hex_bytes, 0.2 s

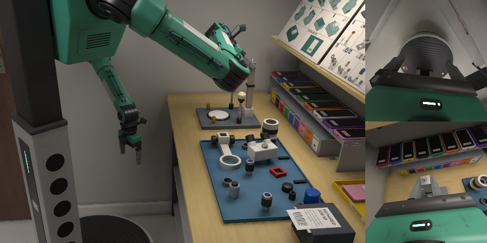R 300 439 1497, 77 63 6, 9 -1 -100, 24. L -221 842 1399, 0 100 0, 68 0 -73, 110. Base. Camera 1494, 1 43 90, 100 -2 0

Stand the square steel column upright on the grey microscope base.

7D7800833800800800FFF800800800800800800000800800800
